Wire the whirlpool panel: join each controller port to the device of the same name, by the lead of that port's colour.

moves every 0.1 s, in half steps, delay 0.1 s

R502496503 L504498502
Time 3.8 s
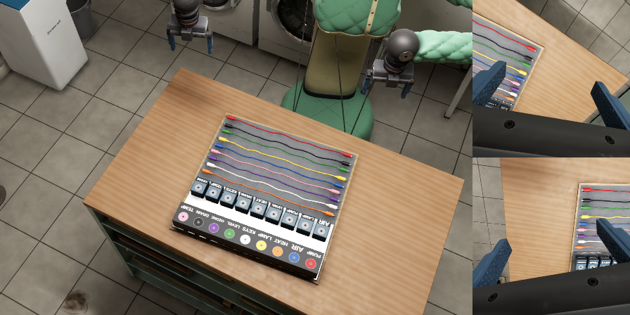C560 R460802527500600500599500486110e424785642 L611811487500600500599500486110e736772502

B502499498
B507497493
B514493485
B521490478
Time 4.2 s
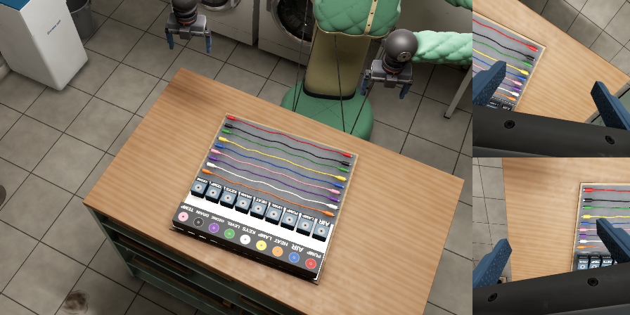C560 R458801528500600500599500485110e423785643 L608811486500600500599500485110e734772500

B526487473
B531485468
R504496502 L502496503 B534483465
B534483464
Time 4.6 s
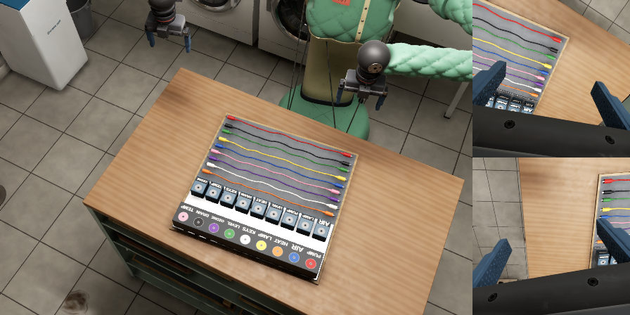C560 R440802531500600500597500476110e417785648 L586812476500600500597500476110e715772482

B533483464
B532484465
B528486470
B524488475
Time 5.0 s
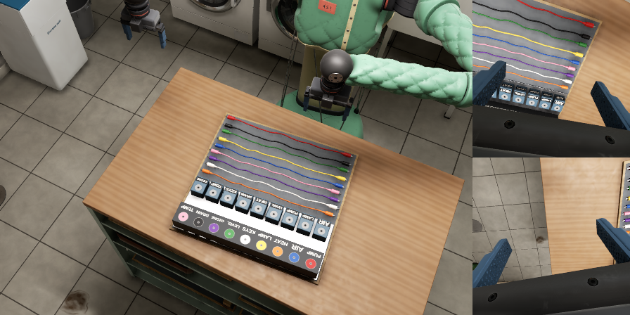C560 R419802538500600500594500466110e407785659 L558811468500600500594500466110e684772457

B518491481
B511495489
hold
hold
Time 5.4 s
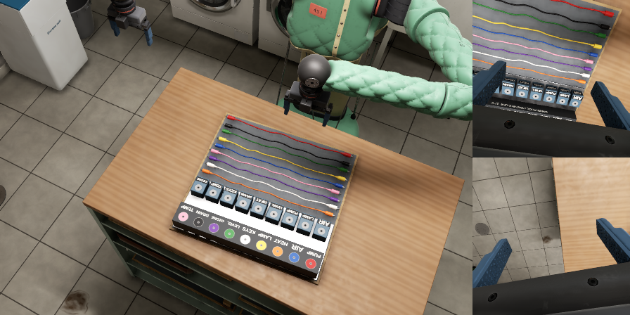C560 R412802541500600500593500462110e405785662 L548811465500600500593500462110e674772450

hold
hold
hold
hold
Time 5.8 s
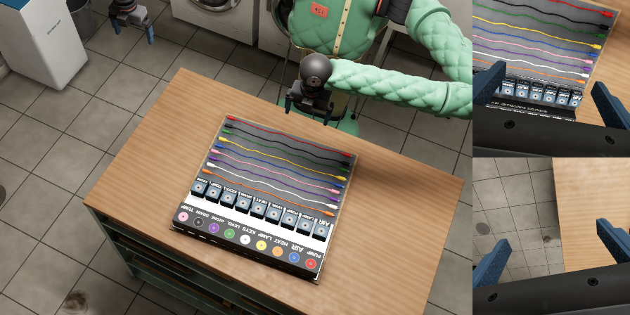C560 R412802541500600500593500462110e405785662 L549811466500600500593500462110e673772450

hold
hold
hold
hold
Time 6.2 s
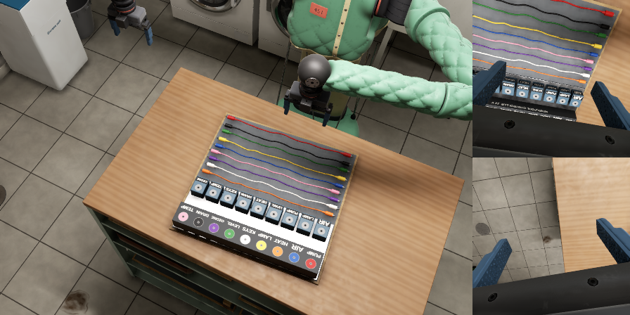C560 R412802541500600500593500462110e405785661 L549811465500600500593500462110e673772450

R502494483494508500500 L489498500503494508500
R500492462487516499500e496484475 L470496500508486515500
R502488436480526498500e494480468 L452494505515478522500
R507484419476532494500e493478461 L440488512525474529500
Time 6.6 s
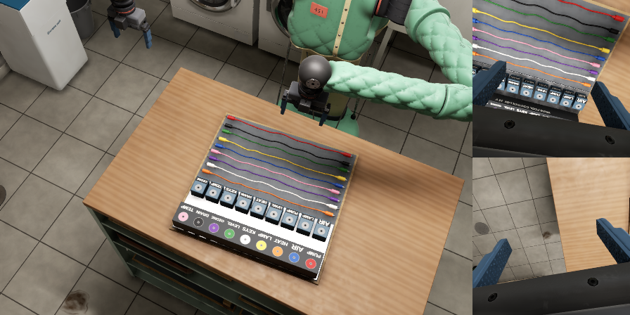C560 R412801536500600494589497455110e404783660 L544811465493600504595508469110e673774449

R527476405472538483500e494468454 L430476525537470534500
R550470399472540469500e495464455 L426466536547468535500
R575460404475536453500e498458455 L427454541552470535500
R593454414478528441500e498466455 L432444541555474532500
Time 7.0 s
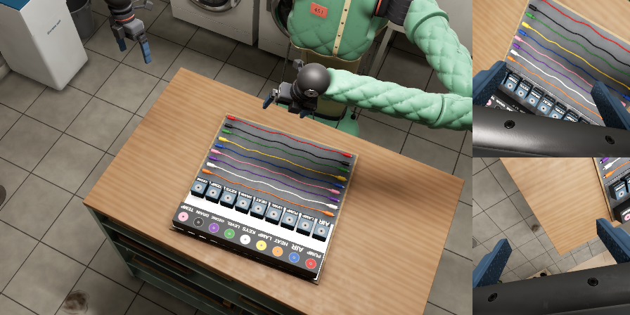C560 R418797516512596475572474436110e403778652 L529806471468591526594534496110e671781447

R602442425483522436500e498472458 L441436535554478530500
R605434433487518431500e498476455 L446432526551480528500
R604422438490516428500e498480455 L450428516549480526500
R594412442491512430500e498482455 L454428506546480526500
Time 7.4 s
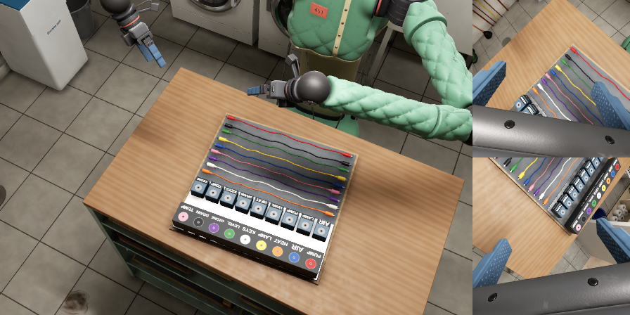C560 R439786500548579461541441431110e403773645 L516794477446568549584548526110e668792446

R584400441491512427500e497490453 L456426495544480527500
R574392440491512427500e497492453 L457426485541478527500
R560386438490514428500e497496451 L458426472539476525500
R541384435490516431500e498494449 L460432458536472523500
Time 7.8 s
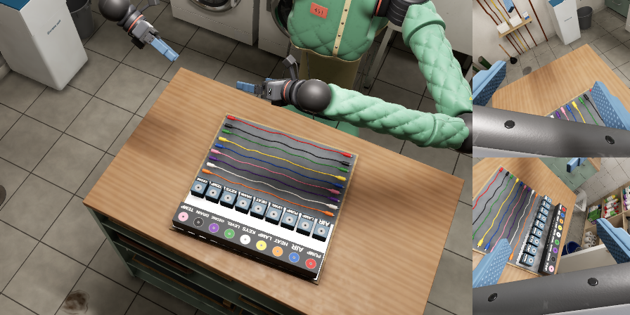C560 R456763485578539451495426433110e403770636 L505777473426537556567549556110e664802445

R524382427493520431500 L459440438532466519500
R507390419496526434500 L460450420529460516500
R485416407503532440500e500494441 L463452401529454516500
R469442392515540446500e505482436 L466448387533450517500
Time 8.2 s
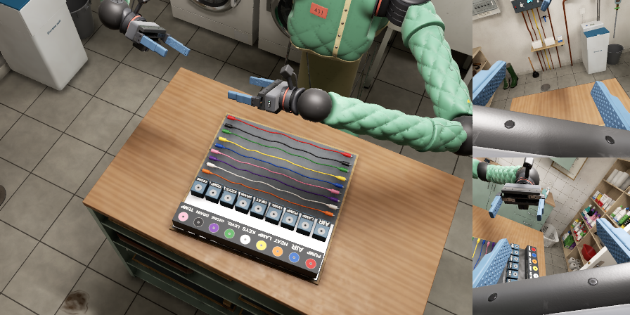C560 R458744471579505439456435438110e402769629 L497768460412519543547542578110e664803445

R457474381526546454500e510466433 L475444371536446520500
R454498382532548462500e517448434 L485444366536446523500
R455508399528544466500e520446440 L499448377532452524500
R458508415523540469500 L505452391529458524500
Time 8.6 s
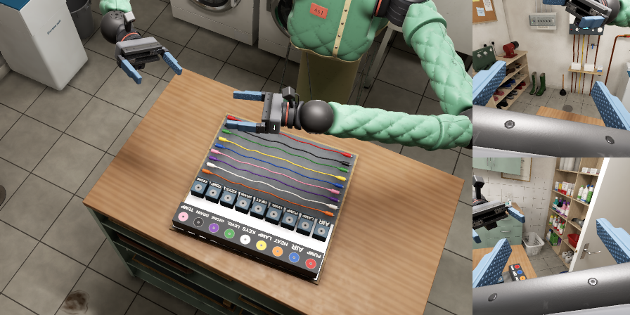C560 R448741446556497417422465448110e404762619 L492757433400499510509523597110e667794446

R457510425521538471500 L513458398528462523500
R451510420520540467500 L521454389529460527500e502394518
R446512417518546462500 L536452375532456533500e492410517
R443516417515548460500 L551456365534454537500e486442512
